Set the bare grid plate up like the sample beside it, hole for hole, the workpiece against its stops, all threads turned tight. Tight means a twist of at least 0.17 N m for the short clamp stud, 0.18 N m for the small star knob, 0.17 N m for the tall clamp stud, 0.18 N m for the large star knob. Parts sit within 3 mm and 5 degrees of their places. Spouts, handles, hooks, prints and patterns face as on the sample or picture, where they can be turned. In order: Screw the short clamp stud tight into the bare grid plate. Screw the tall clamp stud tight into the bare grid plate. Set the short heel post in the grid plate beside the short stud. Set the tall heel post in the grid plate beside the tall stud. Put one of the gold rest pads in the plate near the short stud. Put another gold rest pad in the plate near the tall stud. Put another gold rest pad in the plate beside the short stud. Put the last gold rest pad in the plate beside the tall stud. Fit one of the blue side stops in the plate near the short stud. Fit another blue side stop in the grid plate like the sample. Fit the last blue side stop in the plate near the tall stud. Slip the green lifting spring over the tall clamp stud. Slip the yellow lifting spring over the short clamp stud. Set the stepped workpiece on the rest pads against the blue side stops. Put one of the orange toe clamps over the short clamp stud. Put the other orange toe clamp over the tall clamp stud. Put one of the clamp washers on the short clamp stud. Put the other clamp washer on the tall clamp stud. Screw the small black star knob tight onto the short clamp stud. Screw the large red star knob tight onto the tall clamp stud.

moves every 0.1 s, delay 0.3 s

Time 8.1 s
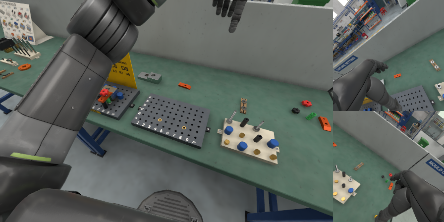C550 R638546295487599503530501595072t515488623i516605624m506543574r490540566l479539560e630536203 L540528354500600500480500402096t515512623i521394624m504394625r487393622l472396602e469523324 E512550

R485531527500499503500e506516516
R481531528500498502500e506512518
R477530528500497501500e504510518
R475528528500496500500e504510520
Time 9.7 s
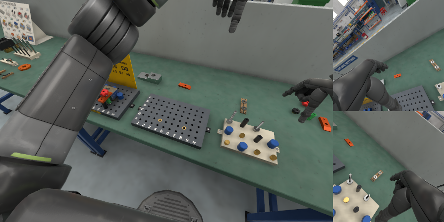C550 R607586331489599500511501599072t515488623i516605624m506543574r490540566l479539560e635546232 L540528354500600500480500402096t515512623i521394624m504394625r487393622l472396602e469524323 E512550

R490506503500497496500e498491508
R492504502500498496500e499491504
R494504501500498497500e498491505
R496502500501499497500
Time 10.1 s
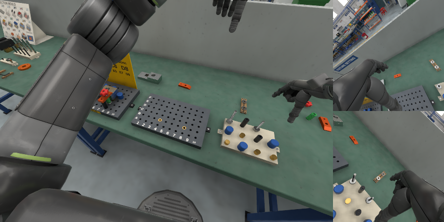C550 R602589333495600500506501600072t515488623i516605624m506543574r490540566l479539560e635542236 L540528354500600500480500402096t515512623i521394624m504394625r487393622l472396602e469523323 E512550

R496501500500499498500
R497501499
hold
R499499499
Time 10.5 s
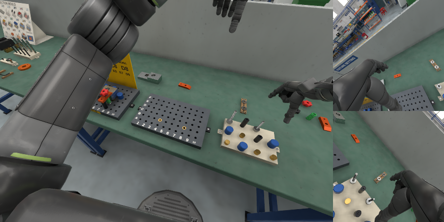C550 R600591334499600500504500600072t515488623i516605624m506543574r490540566l479539560e634538238 L540528354500600500480500402096t515512623i521394624m504394625r487393622l472396602e469524323 E512550

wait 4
R498498499
R498497499
hold
R498498499
hold
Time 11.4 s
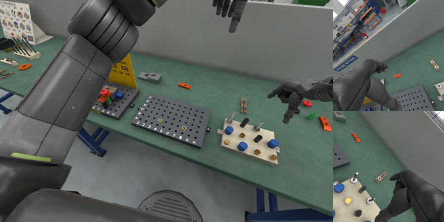C550 R600592334500600500504500600072t515488623i516605624m506543574r490540566l479539560e634538239 L540528354500600500480500402096t515512623i521394624m504394625r487393622l472396602e469524323 E512550

hold
R499499499501500500500t500503501i500497501 L494499498
R499500499501500501500t500509501i499492501 L488499498e487496502
R500503499501500502500t500511501i499489501e501501496 L478499497e476493504
R500507499500500503500t500511500i500488500 L469498497e464488504
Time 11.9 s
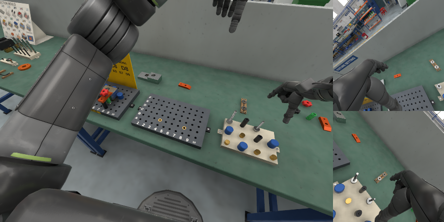C550 R600591334500600500504500600072t515488623i516605624m506543574r490540566l479539560e634538239 L540528354500600500480500402096t515512623i521394624m504394625r487393622l472396602e469524323 E512550

R500513499500500504500t500511500i500487500 L459498496e454485503
R500521499500500505500t500513500i500487500 L452498495e446483500
R501527499501500507500t500514500i500486500 L446499494e439482495
R502531499501500508500t500512500i500488500 L442499494e436481489
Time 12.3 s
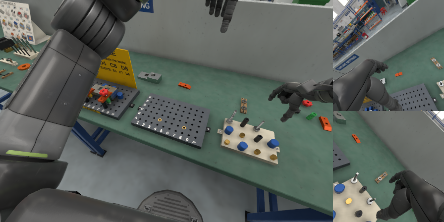C550 R600592334497600501503499600055t515499624i515594625m506543574r490540566l479539560e634538238 L533528353500600500480500402096t515512623i521394624m504394625r487393622l472396602e461521325 E512550

R502533499500500508500t500510500i500495500 L441499494e436484484
R501533499500499507500t500502500i500496500 L441499494e442494485
R501533500501500507500t500502500 L443499494e449503487
R501531500501500506500t500502500 L448499495
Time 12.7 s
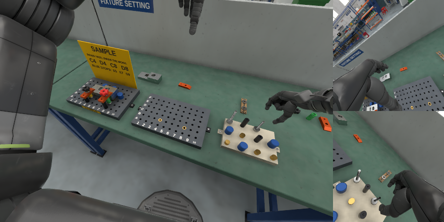C550 R601603334489599501503500600031t515514624i515577625m506543574r490540566l479539560e635542237 L514528352500600500480500402096t515512623i521394624m504394625r487393622l472396602e437515323 E512550

R501527500501500505500t500509499i501491499m500500499r500500499l500500499e500512503 L455499495e476506493
R500522499500500503500t500501500i500499500m500501500e500511503 L463499496e471509491
R499517499500500502500t500508499i500493499 L474499497e479505492
R499513500t500498501i499504501m500500501 L482499498
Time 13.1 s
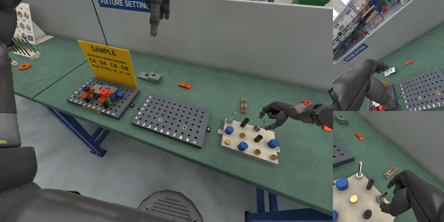C550 R601616334479598501503499600025t515518624i515574625m506543574r490540566l479539560e635545238 L493528350500600500480500402096t515512623i521394624m504394625r487393622l472396602e416514318 E512550

R499508499t500498500r500500501 L491499498
hold
Rt500498500
hold
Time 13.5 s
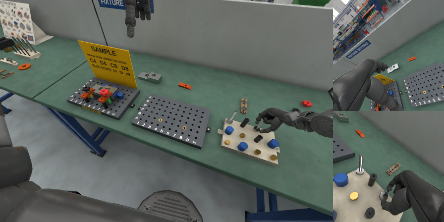C550 R601624334476597501503500600017t515524624i515569625m506544574r490540565l479539559e635549240 L482528349500600500480500402096t515512623i521394624m504394625r487393622l472396602e407517315 E512550

hold
R499498500
hold
L498499499
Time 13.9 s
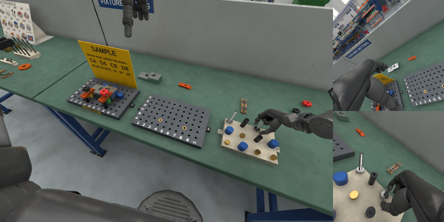C550 R601625334476597501503500600023t515521624i515573626m506543575r490540566l479539559e635549240 L481528349500600500480500402096t515512623i521394624m504394625r487393622l472396602e407518315 E512550

L497499499
hold
hold
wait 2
R498501499
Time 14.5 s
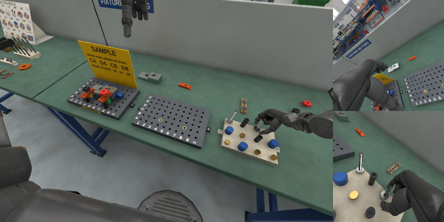C550 R601625334476597501503500600023t515520624i515573626m506543575r490540566l479539559e635549240 L480528349500600500480500402096t515512623i521394624m504394625r487393622l472396602e406518315 E512550

R498503500
R498504500
R499504500
R499503499
R499503499
R499503499
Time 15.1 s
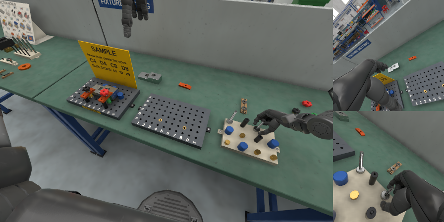C550 R601626334476597501503500600023t515520624i515573626m506543575r490540566l479539559e635549241 L480528349500600500480500402096t515512623i521394624m504394625r487393622l472396602e406518315 E512550

R499499499
hold
hold
hold
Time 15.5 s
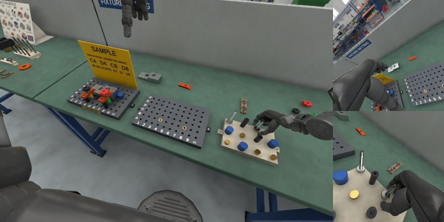C550 R601627334476597501503499600023t515521624i515573626m506543575r490540566l479539559e635549241 L480528349500600500480500402096t515512623i521394624m504394625r487393622l472396602e407518315 E512550

R499499500
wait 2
R499500500
R499501500
R499503500
R500504500
R499499499t500502500
hold
